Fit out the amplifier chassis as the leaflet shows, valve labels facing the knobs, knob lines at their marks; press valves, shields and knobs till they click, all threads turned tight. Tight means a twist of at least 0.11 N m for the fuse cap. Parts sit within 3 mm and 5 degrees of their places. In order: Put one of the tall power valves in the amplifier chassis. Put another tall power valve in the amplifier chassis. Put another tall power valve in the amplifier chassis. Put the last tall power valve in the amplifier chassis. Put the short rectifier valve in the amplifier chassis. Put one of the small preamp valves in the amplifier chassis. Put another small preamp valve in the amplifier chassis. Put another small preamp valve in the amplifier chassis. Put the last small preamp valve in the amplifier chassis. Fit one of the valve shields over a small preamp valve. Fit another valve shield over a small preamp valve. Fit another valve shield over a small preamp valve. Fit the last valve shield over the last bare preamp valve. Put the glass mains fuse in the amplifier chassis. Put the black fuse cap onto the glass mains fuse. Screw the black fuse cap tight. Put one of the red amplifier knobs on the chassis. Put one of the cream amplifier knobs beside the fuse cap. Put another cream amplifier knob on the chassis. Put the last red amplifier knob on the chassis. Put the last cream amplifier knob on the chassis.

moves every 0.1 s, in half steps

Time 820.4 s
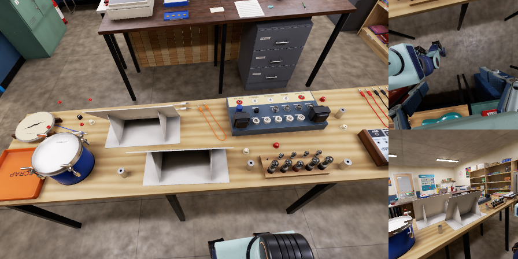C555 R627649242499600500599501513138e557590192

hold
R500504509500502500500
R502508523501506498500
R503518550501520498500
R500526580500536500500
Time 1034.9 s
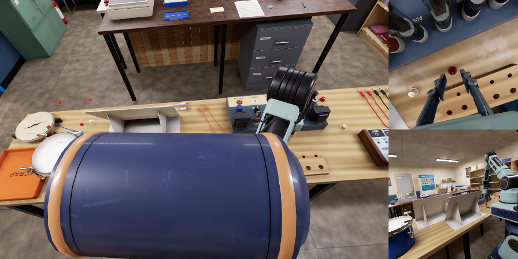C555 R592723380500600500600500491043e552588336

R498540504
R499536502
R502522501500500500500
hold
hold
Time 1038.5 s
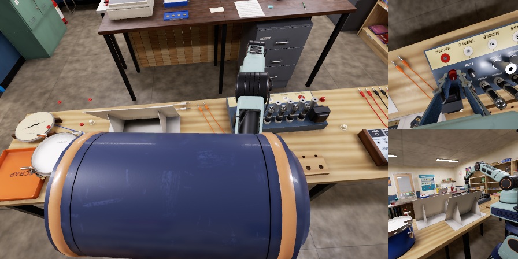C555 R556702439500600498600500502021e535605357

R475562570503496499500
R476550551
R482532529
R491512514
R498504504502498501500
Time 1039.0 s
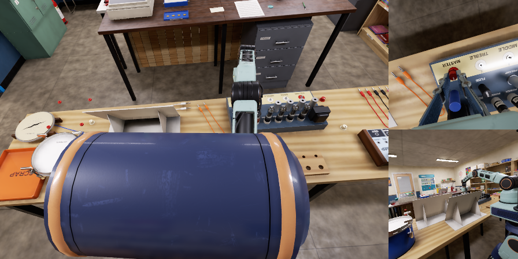C555 R552711449500600499600500503021e534622365

hold
hold
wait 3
R504504497500502500500
R504508495500504500500
R504508497
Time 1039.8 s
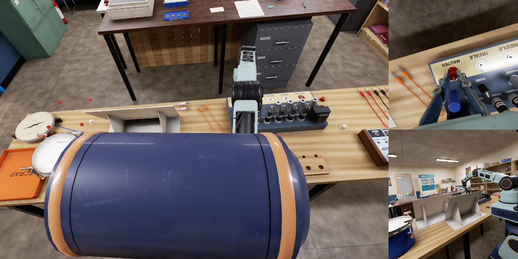C555 R552712448500600499600500502021e534621365

hold
hold
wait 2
R500502500
R500506500
R500510500
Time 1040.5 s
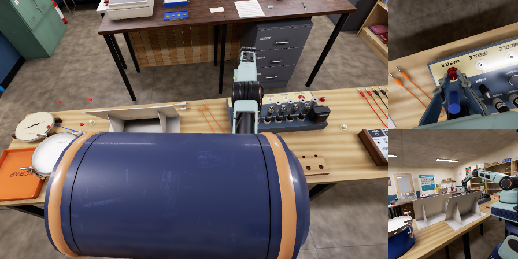C555 R552714448500600500600500502021e535621365

R500512500
R501512498
R500512500
R500512500
R500512500
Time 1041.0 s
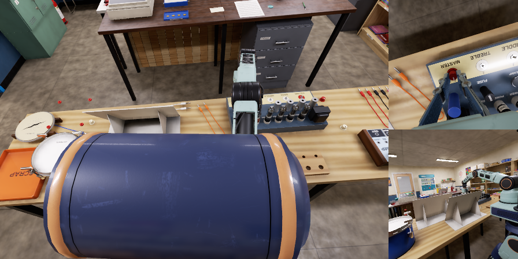C555 R552716448500600500600500502021e535622365

R500518500
R500522500
R500526500
R500532500
R501534498
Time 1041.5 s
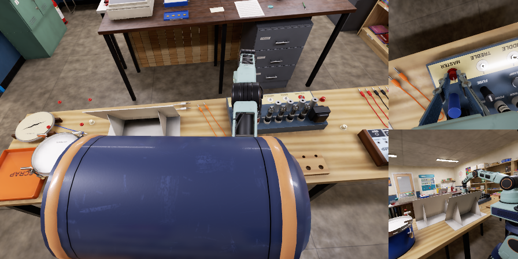C555 R552716448500600500600500502021e534623366

R501504503
hold
R500504500500500500500
hold
hold
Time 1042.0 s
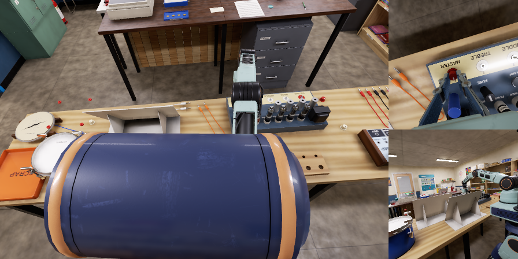C555 R552716448500600500600500502021e534622365

hold
R500500500
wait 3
R500500500500500500519
hold
hold
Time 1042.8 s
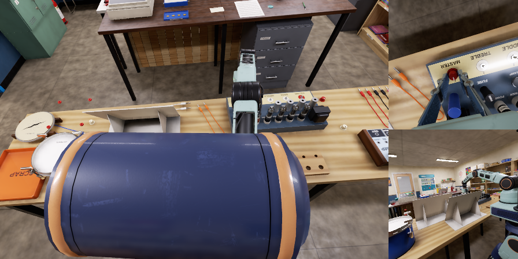C555 R552716448500600500600500502035e534622365

hold
hold
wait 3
R500488500
R496470498500502500500
R481444493502506501500
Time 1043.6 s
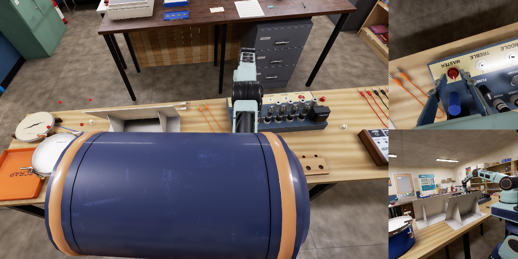C555 R552713448500600500600500502040e534621365

R461426488502510501500
R444420482503516499500
R434424480504520500500
R428426479504520500500
R426426478504522500500
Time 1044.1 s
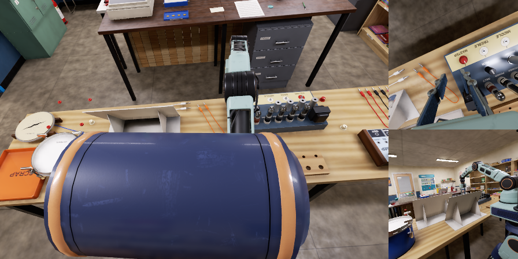C555 R537693443501600504599500487040e525603356

R424428477503522499500
R426428478503522499500
R428426479504522500500
R429422477504522500500
R431426478503524499500
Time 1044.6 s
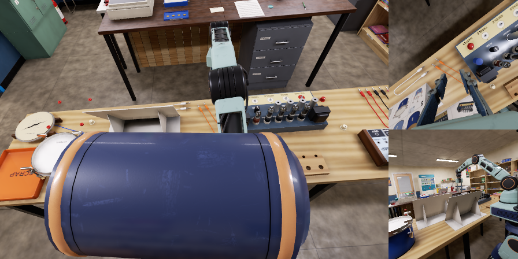C555 R517672437503600508594500466040e514591345

R436434481503522499500
R451452486503514499500
R471468491500508500500
R488486497500504500500
R495498502500502500500
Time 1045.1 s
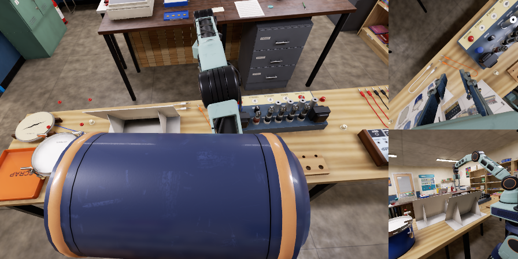C555 R506661434505599509589500455040e509587340

hold
R500500500
hold
B499502500
B498505500
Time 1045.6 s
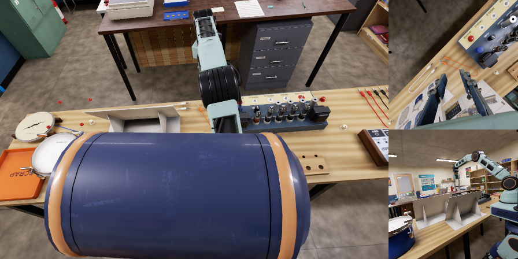C555 R506661434505599509589500454040e509588340

B496510500
B495514500
B493517500
B492520500
B490524501
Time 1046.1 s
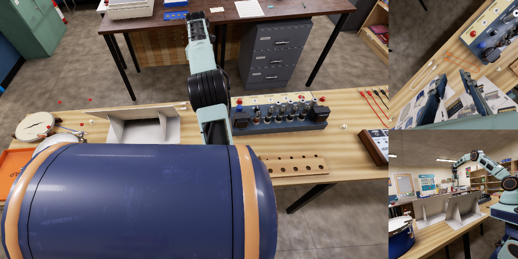C555 R499661431505599509589500455040e501588336

B489527501
B488530500
B487532500
B486534500
B486535501
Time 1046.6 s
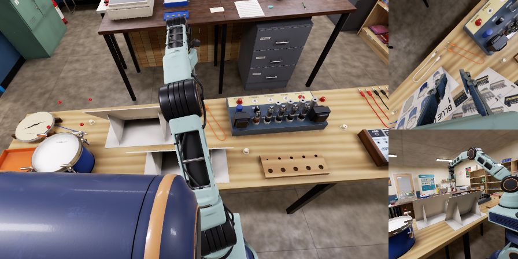C555 R482661423505599509589500455040e485588329

B485537501
B485538501
B485539500
B485538500
B484538500
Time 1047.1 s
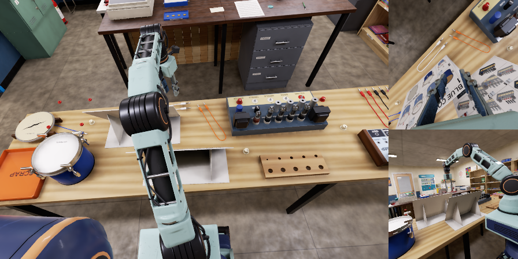C555 R462661414505599509589500455040e465588320

B484537501
B485537501
B486535500
B487533500
B488531500
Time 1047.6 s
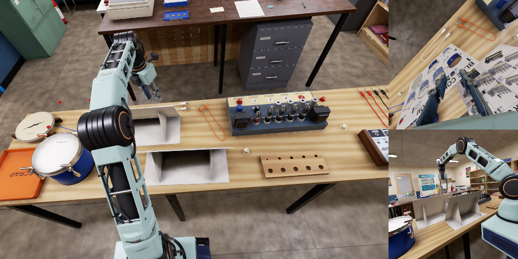C555 R442661405505599509589500455040e445588310

B489528501
B490525501
B491522500
B492519500
B494515500
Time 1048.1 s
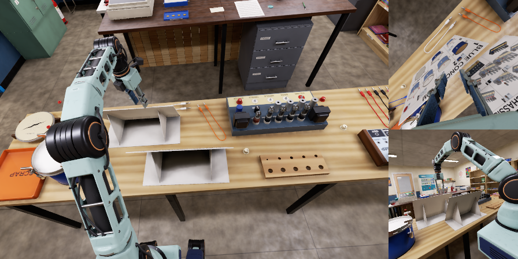C555 R429661399505599509589500455040e432588305

B495511500
B497508500
hold
B501503500
B504506500
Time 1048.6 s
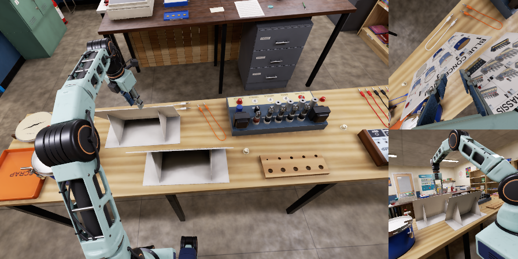C555 R425661397505599509589500455040e429588303

B508511500
B512517500
B515522500
B519527500
B521531500
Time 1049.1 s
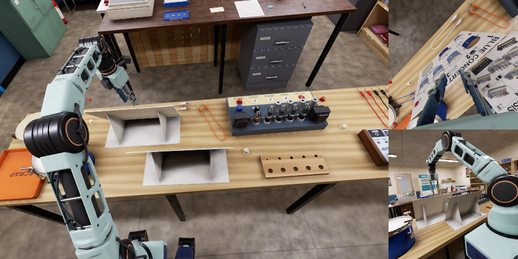C555 R415661403505599509589500455040e419588309

B523534500
B524535500
B525536500
B525536500
B525536500
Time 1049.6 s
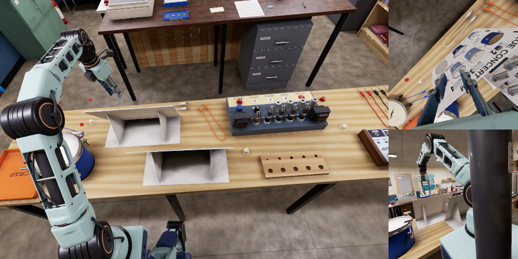C555 R396661416505599509589500455040e399588321

B524534500
B522532500
B520528500
B517524500
B514520500
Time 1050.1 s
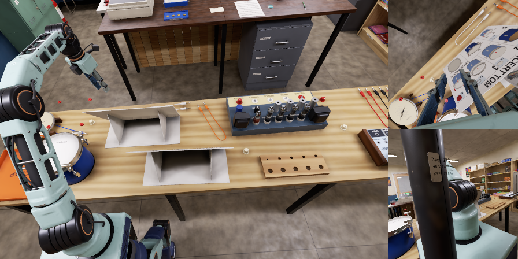C555 R378661426505599509589500455040e382588332

B510515500
B507510500
hold
hold
hold
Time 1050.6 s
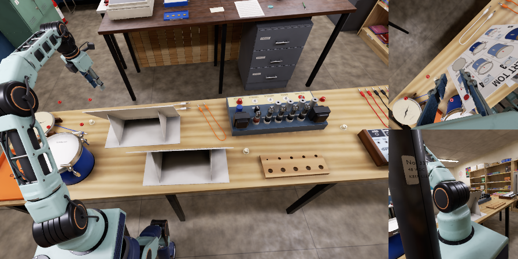C555 R374661429505599509589500455040e377588335

hold
hold
hold
hold
R485494499
R466490497
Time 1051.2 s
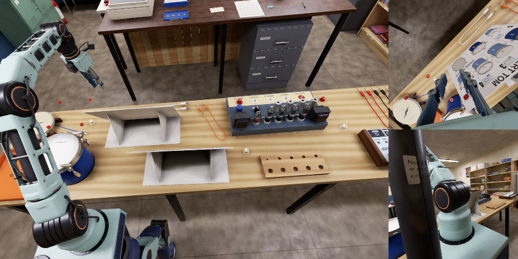C555 R373660429505599509589500455040e377588335

R434496495503500499500
R406504497
R392512499
R391520501
R401542504503500499500
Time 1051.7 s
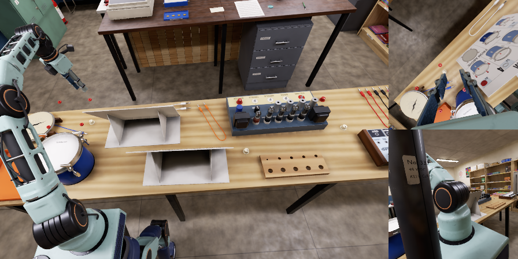C555 R349662428506599510589499455040e367592336

R412564507
R434584508
R454598509502500501500
R468606507
R476610504
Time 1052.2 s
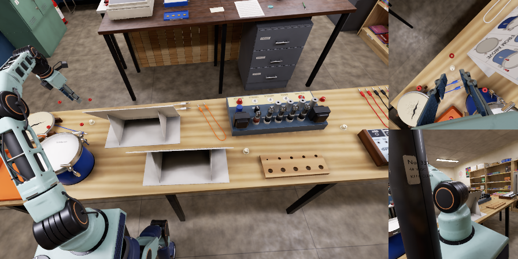C555 R332685430507599511589499455040e357602340

R485612504
R489612504
R495608502
R497600501
R498576499
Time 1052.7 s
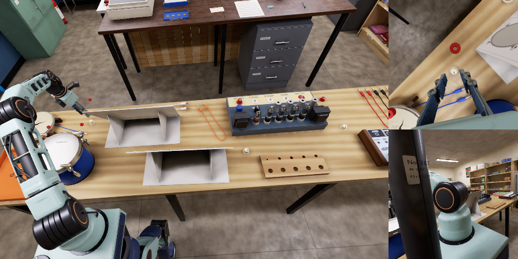C555 R330715431507599511589499455040e353613346

R499550502
R499522502
hold
hold
hold
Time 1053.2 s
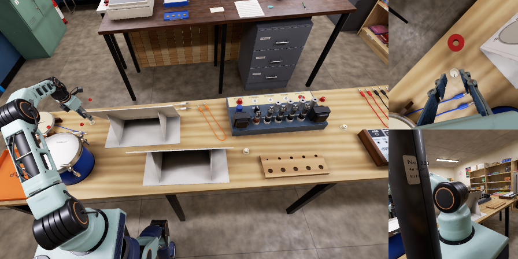C555 R330721431506599512589500455040e352616347

hold
R501516498500504500500
R502532496500506500500
R502542496500508500500
R502538496500508500500
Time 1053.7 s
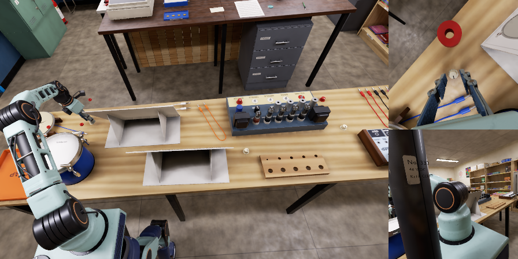C555 R330728430507599511587499450040e351619348

R501522498
hold
hold
R500500500500500500473
hold
hold
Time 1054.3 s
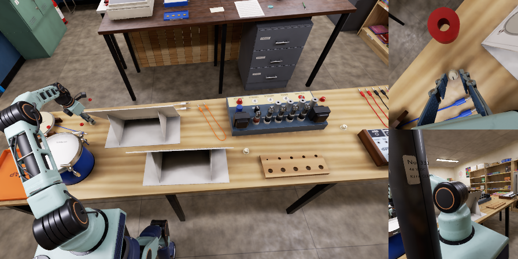C555 R330730430507599512586500449032e351620348

hold
hold
hold
hold
hold
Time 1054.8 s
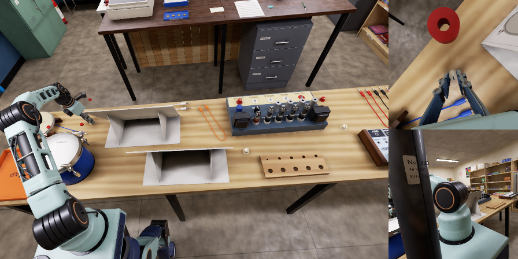C555 R330730430507599512586500449021e351620348

R500484500
R500462500
R502430501
R502404501500498500500
R504392500500496500500
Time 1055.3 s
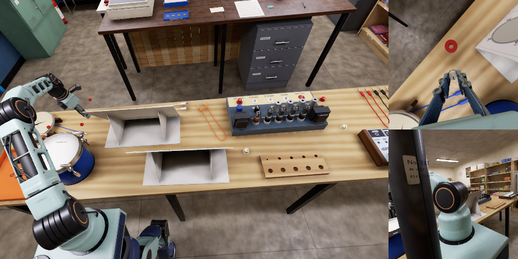C555 R330713430507599512587500451021e352613345

R506390501500496500500
R512390503500492500500
R517392506498484499500
R525404512499476497500
R533420518499468497500
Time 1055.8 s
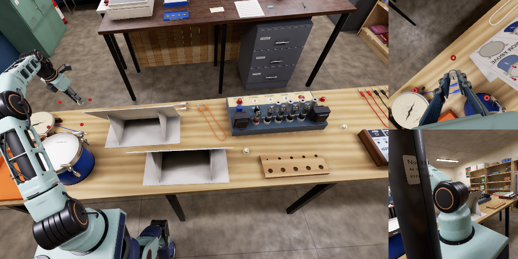C555 R335685432505599513593500464021e359602341

R537430529498464499500
R539434534500462500500
R540440537500462500500
R537442533500464500500
R529454527500472500500
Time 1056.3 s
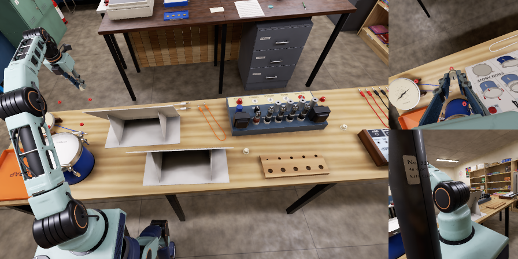C555 R345668441500599514600500498021e368603346

R522468519501484498500
R510482511501492498500
hold
hold
hold
hold
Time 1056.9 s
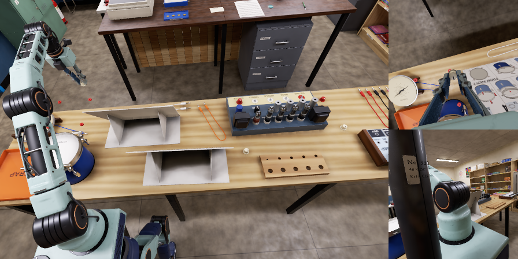C555 R347665443500599514600500504021e370606349

B499498500
B497494500
B495489500
B493485500
B491481500
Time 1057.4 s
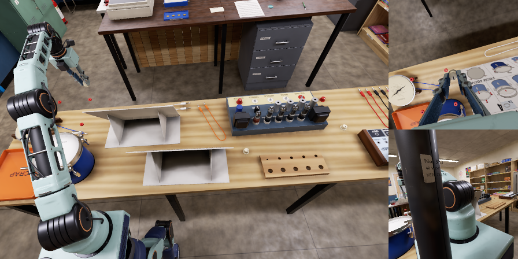C555 R352665441500599514600500504021e374606347

B489478500
B488474500
B487471499
B485468499
B484466500
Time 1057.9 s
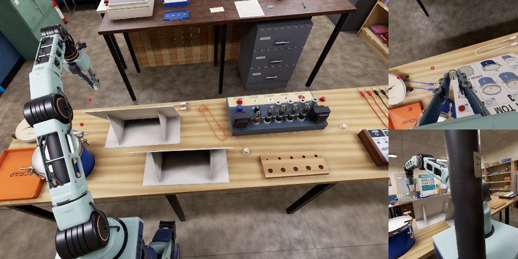C555 R368665435500599514600500503021e389606341

B483464500
B483463500
B482463499
B482462499
B482462500
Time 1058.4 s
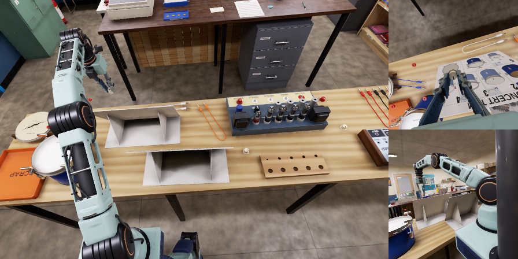C555 R389665426500599514600500503021e410606333

R500500500 B483462500
B483464500
B484466500
B485468500
B487471499
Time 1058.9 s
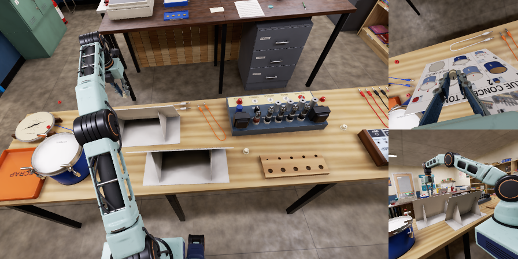C555 R408665418500599514600500503021e429606325

B487473499
B489476500
B491481500
B493485500
B494489500
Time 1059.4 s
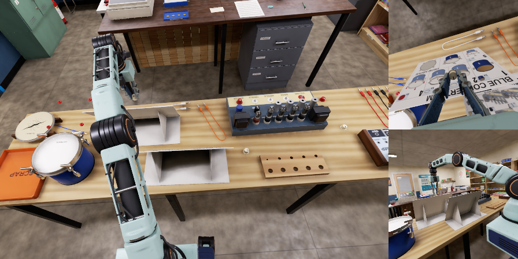C555 R420665414500599514600500503021e442606320

B496492500
hold
B501498500
B502497500
B502494500
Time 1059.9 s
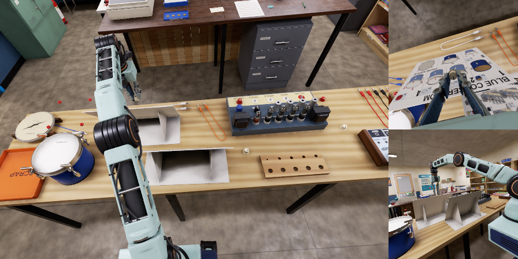C555 R422665414500599514600500503021e444606319

B502492500
B503489500
B504487500
B505484500
B506482500
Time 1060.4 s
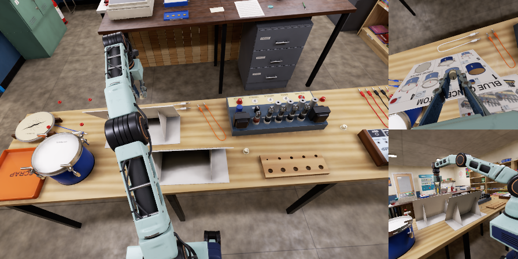C555 R429665416500599514600500503021e450606321

B507480500
B507478500
B508475500
B508474500
B509472500
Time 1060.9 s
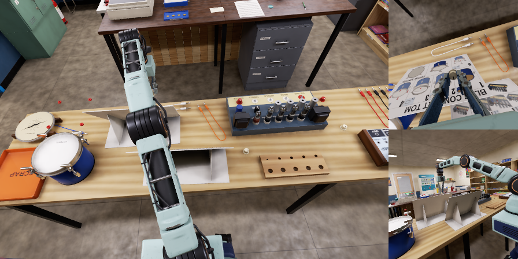C555 R442665421500599514600500503021e462606326

B510470500
B510469499
B511467499
B511466500
B511464500
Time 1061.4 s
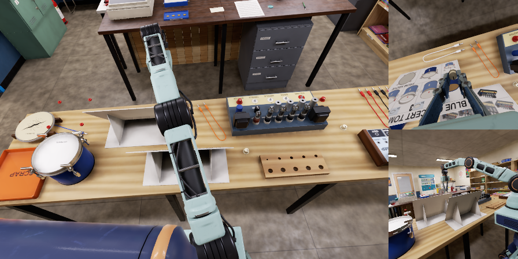C555 R459665428500599514600500503021e480606333

B512463500
B512462500
B512462500
B513461500
B513460500
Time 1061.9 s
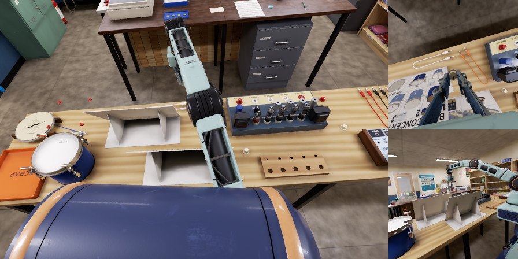C555 R480665436500599514600500503021e500606340

B513460500
B513460500
B513460500
B513459500
B513460500
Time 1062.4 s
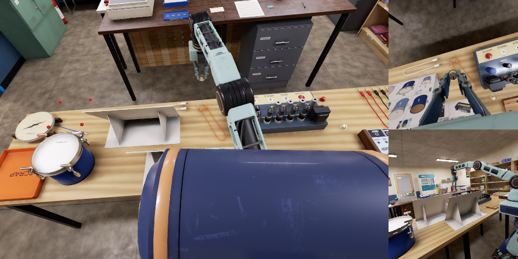C555 R501665444500599514600500503021e521606348

B513460499
B513461499
B512462500
B512462500
B512463500
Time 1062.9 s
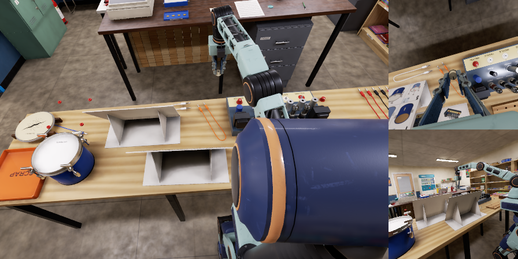C555 R522665451500599514600500503021e542606356

B512465500
B511466500
B510467500
B510469500
B510471500
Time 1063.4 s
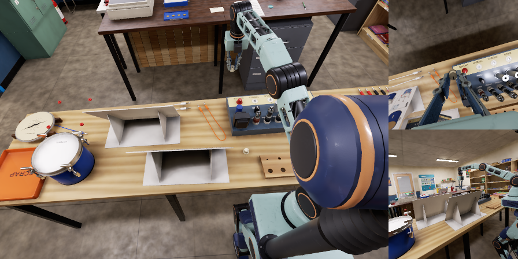C555 R540665458500599514600500503021e560606363

B509473500
B508474500
B507476500
B507478500
B506481500
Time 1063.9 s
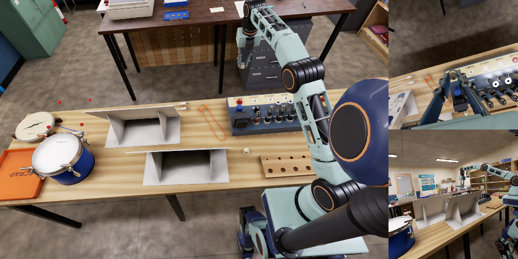C555 R553665463500599514600500503021e574606368

B506483500
B505485500
B504488500
B503490500
B503492500
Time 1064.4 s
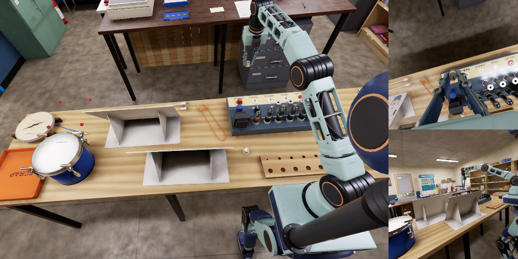C555 R559665465500599514600500503021e581606371

B502495500
hold
hold
hold
hold
